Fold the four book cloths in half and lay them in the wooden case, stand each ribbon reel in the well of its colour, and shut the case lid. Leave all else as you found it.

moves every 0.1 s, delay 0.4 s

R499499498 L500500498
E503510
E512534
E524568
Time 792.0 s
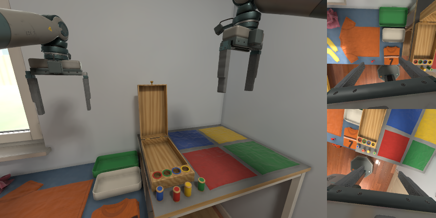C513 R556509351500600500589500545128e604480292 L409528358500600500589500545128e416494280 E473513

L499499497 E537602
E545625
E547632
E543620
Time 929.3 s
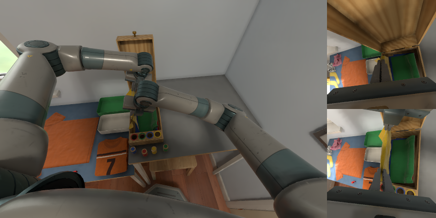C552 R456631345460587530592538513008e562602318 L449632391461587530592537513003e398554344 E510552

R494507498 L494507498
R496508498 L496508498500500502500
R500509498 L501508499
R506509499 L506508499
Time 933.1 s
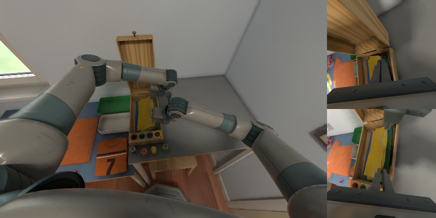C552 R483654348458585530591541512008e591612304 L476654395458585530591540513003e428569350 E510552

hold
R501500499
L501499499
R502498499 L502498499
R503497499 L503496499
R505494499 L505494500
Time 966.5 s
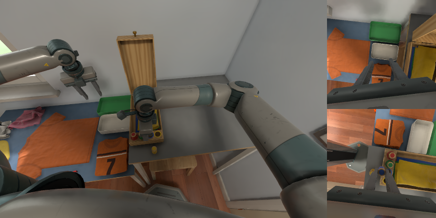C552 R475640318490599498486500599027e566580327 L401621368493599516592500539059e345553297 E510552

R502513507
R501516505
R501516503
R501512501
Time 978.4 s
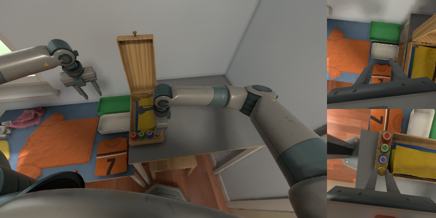C552 R489648328490599499486500599027e581583324 L401621368493599516592500539059e345553297 E510552

R501508499
R501507499
R501506499
hold
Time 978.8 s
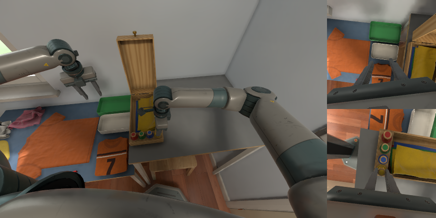C552 R489650328490599499486500599027e581584324 L401621368493599516592500539059e345553297 E510552

hold
R501500498
hold
hold
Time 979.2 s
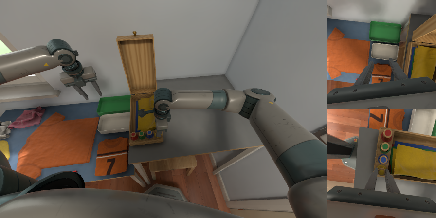C552 R489653328490599499486500599027e581585323 L401621368493599516592500539059e345553297 E510552

hold
R501500498500500500515
hold
R501499499
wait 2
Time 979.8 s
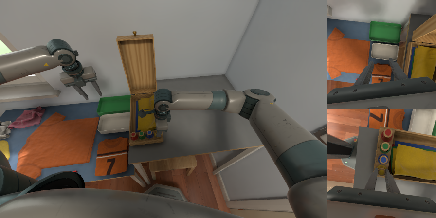C552 R489653328489599499486500599027e581586323 L401621368493599516592500539059e345553297 E510552

R501498499
R501497499
R501493498
R501489498
R500484498
R500480499
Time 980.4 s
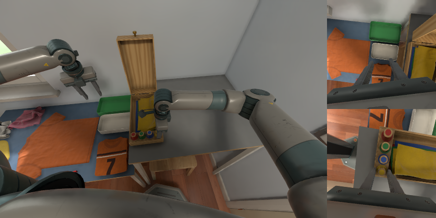C552 R489653328490599499486500599042e581586323 L401621368493599516592500539059e345553297 E510552

R500480499
R501482499
R501488499
R501493499
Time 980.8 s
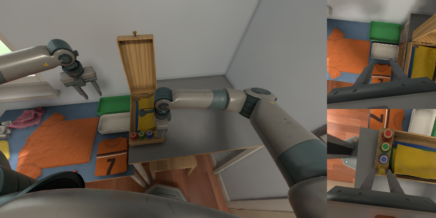C552 R489651328490599499486500599042e581584323 L401621368493599516592500539059e345553297 E510552

hold
hold
hold
R503496499500501500500 L501493500499498498500e501494503
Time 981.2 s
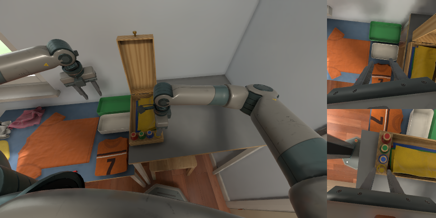C552 R489645328490599499486500599042e581581324 L401621368493599516592500539059e345553297 E510552

R505494499500502500500 L502488501498496496500e501493502
R507491500500503500500 L502481503496495493500e501494502
R508489500500504500500 L503479504495494492500e501495503
R509488501500504500500 L503476505494493490500
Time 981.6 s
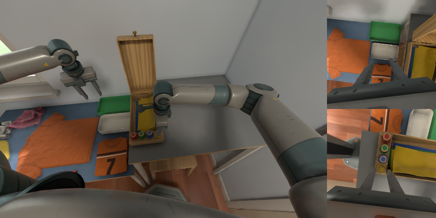C552 R489645328490599499486500599042e581581325 L401621368493599516592500539059e345553297 E510552

R509488501500504501500 L504475506494493490500
R510487502500504501500 L504473507493492489500
R511487502500505501500 L504472508493492489497
R513486502500505500500 L505471509493491488500
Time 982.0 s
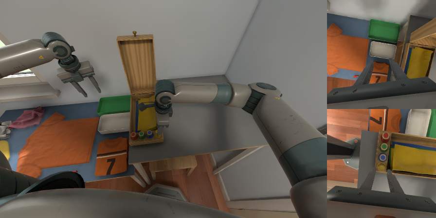C552 R491642329490599499490500599042e583579325 L402616369501599511589495545059e345550298 E510552

R513487502500506500500 L506470510492490487500
R514487502500506500500 L506469510492490487500
R514488503500506501500 L507468511491489486500
R515488504500506501500 L508468512491489486500
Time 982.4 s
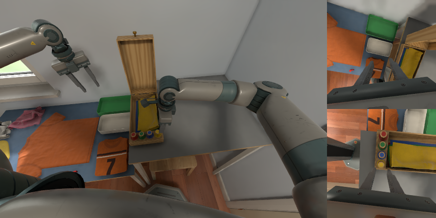C552 R494639329489599500494500600042e586578324 L403609371511599504585489552056e346549299 E510552

R516489504500507501503 L509468513491489485500
R517490504500507501500 L509468514491489484497
R518492504500508501503 L509468515490488484500
R518492505500508501500 L510469516490488484500
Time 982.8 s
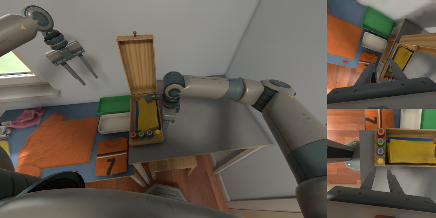C552 R498635331488599500500500600042e590576324 L404599375525597498576482562056e348548302 E510552

R518492505500509501500 L511469517490487484500
R518491506500509501500 L511471518490487484500
R519492506500509500503 L512472518490487483500
R520492507501508500500 L512473519489487483497
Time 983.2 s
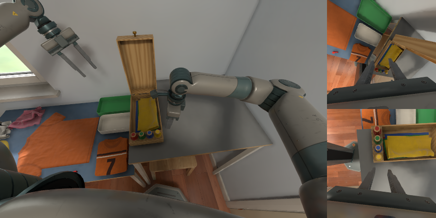C552 R503632332487599501508500600046e595575322 L407590380542591492564477573053e351547306 E510552

R520493508501508500500 L513475519489487483500e516499520
R520493508501508501500 L513477520490487483500e514499517
R520493509500509501503 L513478521490488483500
R520493509500509501500 L515479521490488483500
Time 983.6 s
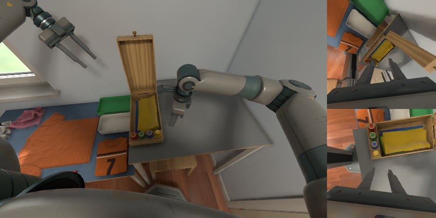C552 R508630334487599502518500598049e600573320 L410581386558581489549476584053e354546311 E510552

R520494509500508501500 L518481522490488484500
R520494509500508501500 L522482523490488484500
R520494509501508501503 L526482524491488484500
R520495509501508501500 L530483524491488485500
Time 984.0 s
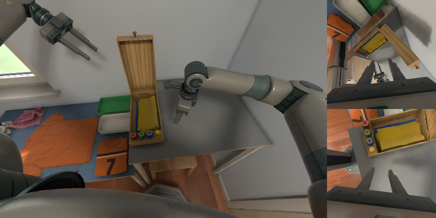C552 R514628337486599504526500596052e606573318 L413574393573567489533479592050e358547315 E510552

R520495509501508501500 L532484524491488485500
R519496509500507501500 L534485524491489486500
R519497508500507500500 L535486524492489486500
R517497508500506500500 L536488524492490487500
